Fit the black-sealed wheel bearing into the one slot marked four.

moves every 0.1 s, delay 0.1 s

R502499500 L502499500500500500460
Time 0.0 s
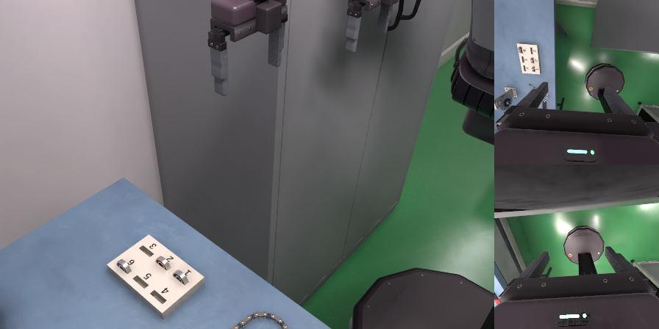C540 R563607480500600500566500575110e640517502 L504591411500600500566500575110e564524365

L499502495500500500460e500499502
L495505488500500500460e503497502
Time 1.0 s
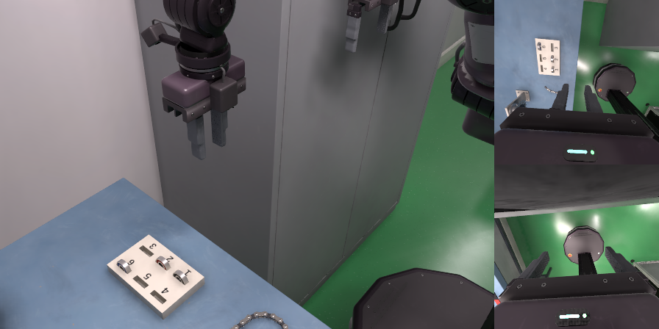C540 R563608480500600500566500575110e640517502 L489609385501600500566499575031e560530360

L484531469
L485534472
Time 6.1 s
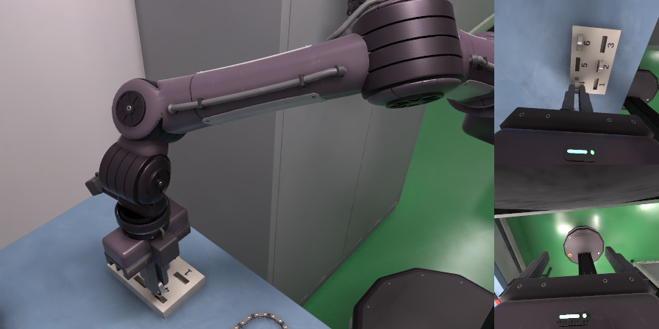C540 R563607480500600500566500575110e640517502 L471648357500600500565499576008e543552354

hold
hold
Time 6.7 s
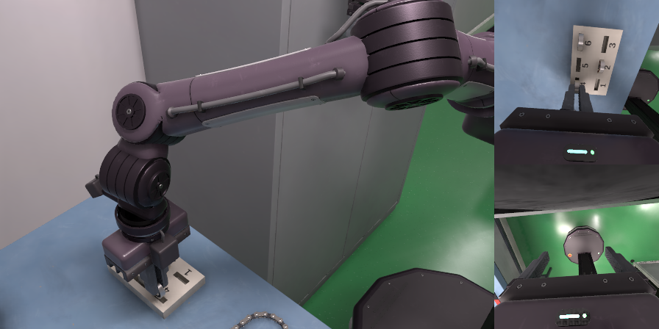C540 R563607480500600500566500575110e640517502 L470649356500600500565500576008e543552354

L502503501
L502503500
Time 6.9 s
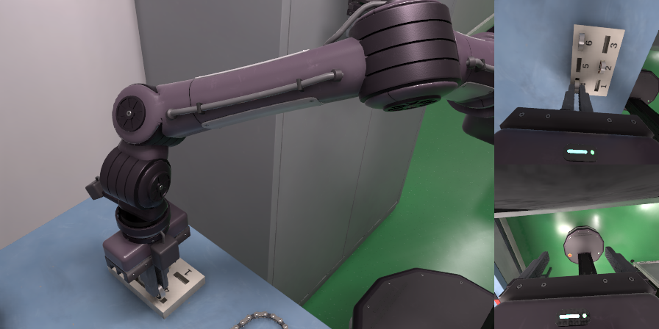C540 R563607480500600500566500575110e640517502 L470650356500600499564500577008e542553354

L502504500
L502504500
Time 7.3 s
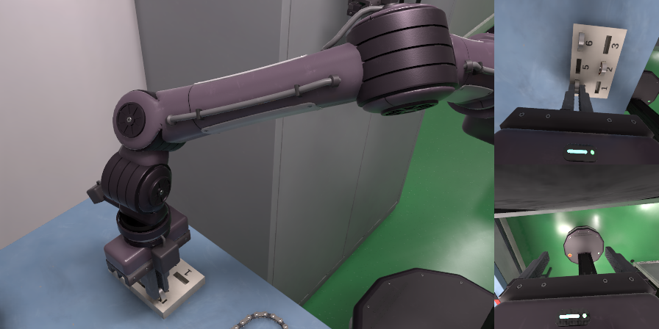C540 R563607480500600500566500575110e640517502 L470652357500600500564500577008e542554354

L502503500
L502502500
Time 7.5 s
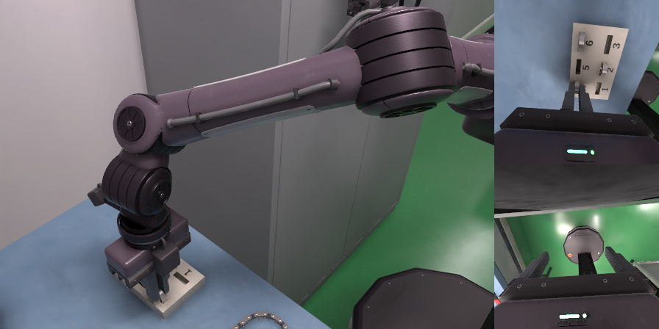C540 R563607480500600500566500575110e640517502 L470653357500600500564500577008e541555354

hold
hold
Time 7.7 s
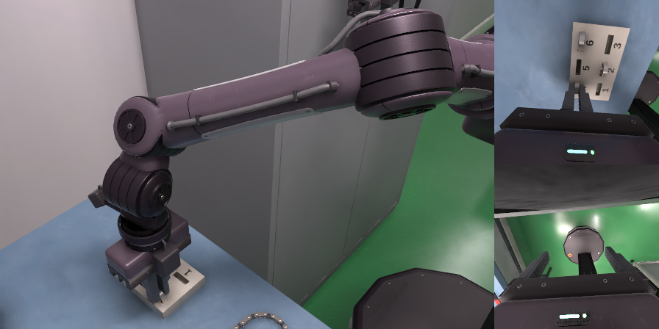C540 R563607480500600500566500575110e640517502 L470654357500600499564500577008e541555354

L502499500500500500522
hold
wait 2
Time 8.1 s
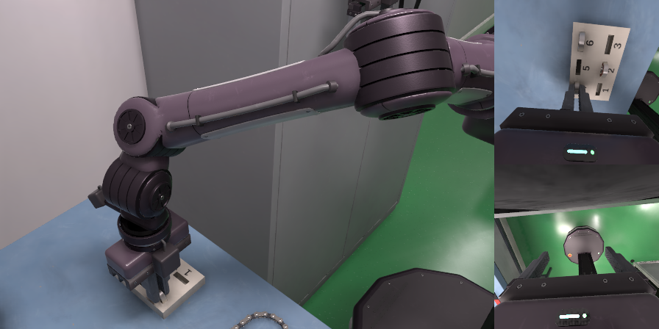C540 R563607480500600500566500575110e640517502 L470654357501600499564500577008e541555354

hold
hold
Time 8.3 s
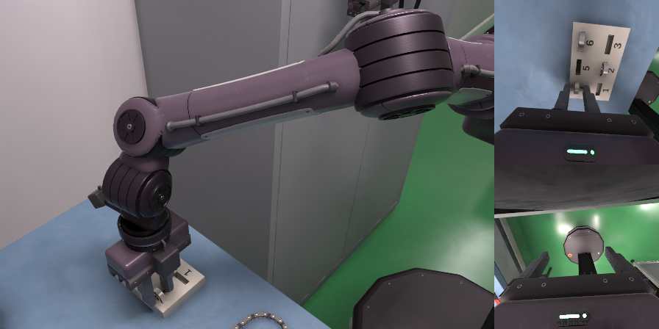C540 R563607480500600500566500575110e640517502 L470654357501600499564500577030e541555354

L502498500
L502492500
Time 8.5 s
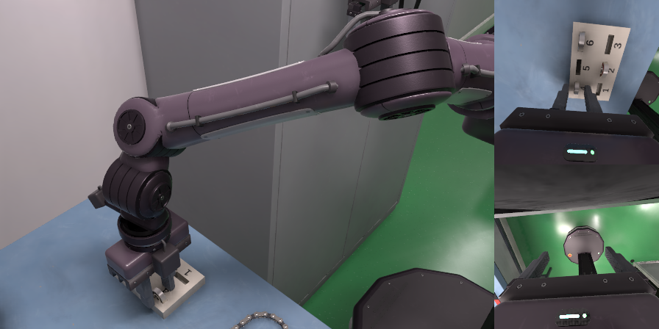C540 R563607480500600500566500575110e640517502 L470654357501600499564500577030e541555354

L502484500
L502470500
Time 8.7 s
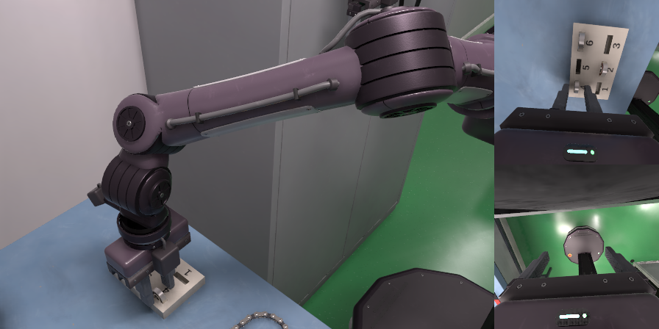C540 R563607480500600500566500575110e640517502 L470652357501600500564500577030e542554354

L502459500
L502453500
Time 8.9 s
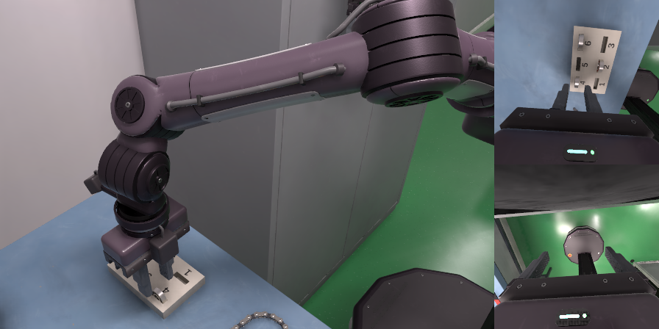C540 R563607480500600500566500575110e640517502 L470645356500600499564500577030e543551354

L502455500
L502466501
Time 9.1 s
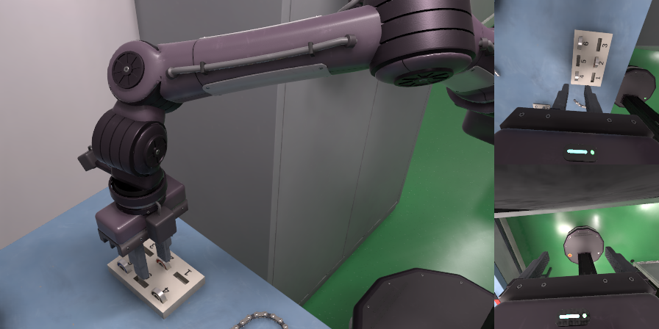C540 R563607480500600500566500575110e640517502 L470634356500600499564500577030e545547356

L501479500
L501490500
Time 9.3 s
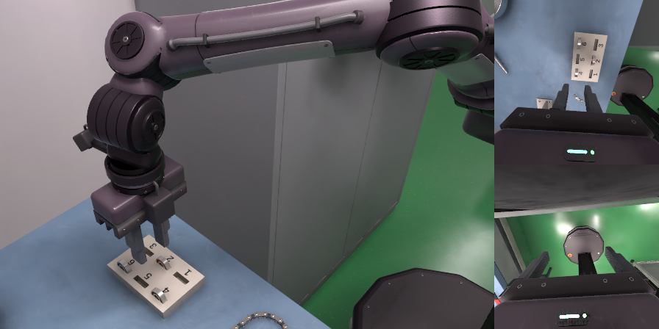C540 R563607480500600500566500575110e640517502 L471628357500600499564500577030e546543358

hold
hold
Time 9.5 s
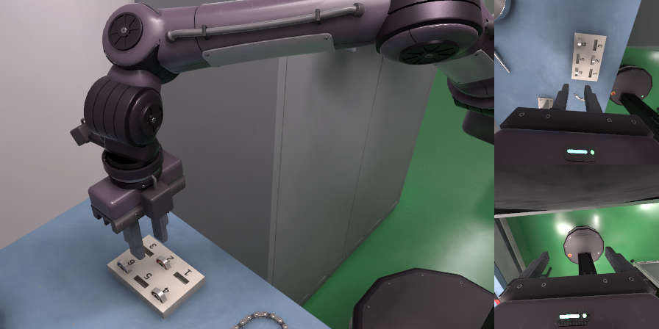C540 R563607480500600500566500575110e640517502 L470627357500600500564500577030e546542359

hold
hold
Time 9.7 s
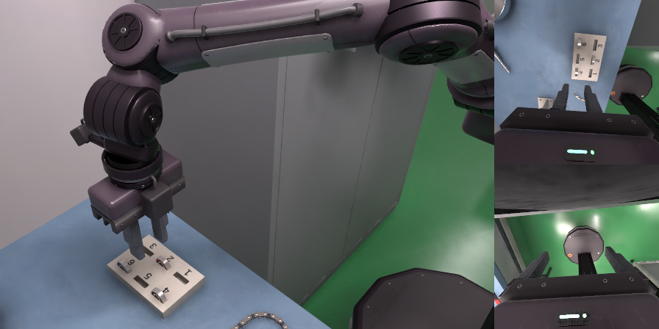C540 R563607480500600500566500575110e640517502 L470627357501600500564500577030e546542359

hold
hold
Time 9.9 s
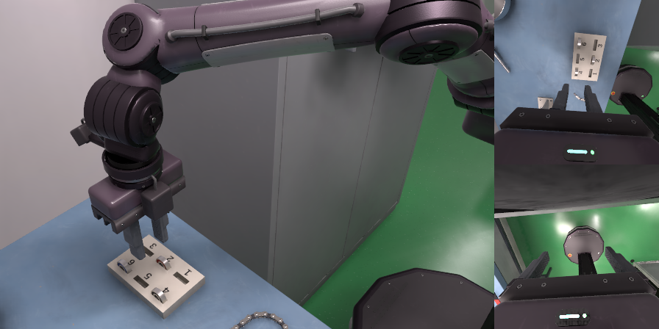C540 R563607480500600500566500575110e640517502 L470627357501600499564500577030e546542359

hold
hold
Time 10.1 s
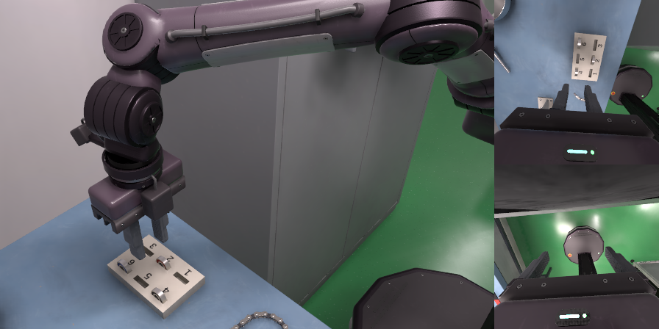C540 R563607480500600500566500575110e640517502 L470627357501600499564500577030e546542359

hold
hold
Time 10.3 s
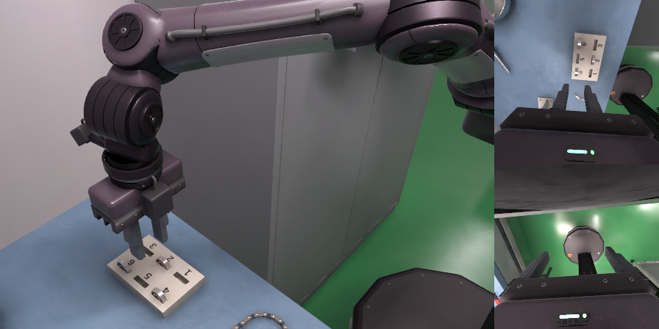C540 R563607480500600500566500575110e640517502 L470627357501600499564500577030e546542359

done
